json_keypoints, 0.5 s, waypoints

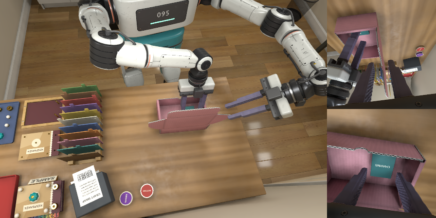R 463 32 53, 30 -7 -95, 22 98 0, 64. L 561 106 213, -19 -72 -67, 97 -22 -3, 30. Base. Camera 709 -229 791, -36 19 -91, 34 94 6
{"right": {"points": [426.9, 39.6, 167.4, 454.3, -9.2, 53.3, 472.6, 72.3, 53.4]}, "left": {"points": [583.6, 192.1, 292.9, 585.8, 100.0, 212.0, 536.7, 111.2, 213.6]}, "base": [0.0, 0.0, 0.000]}

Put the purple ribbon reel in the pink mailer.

{"right": {"points": [414.3, -14.3, 246.2, 439.4, -68.0, 133.9, 465.7, 11.3, 132.9]}, "left": {"points": [583.7, 191.5, 293.8, 586.4, 100.0, 212.2, 537.3, 111.4, 213.4]}, "base": [0.1, 0.0, 0.000]}
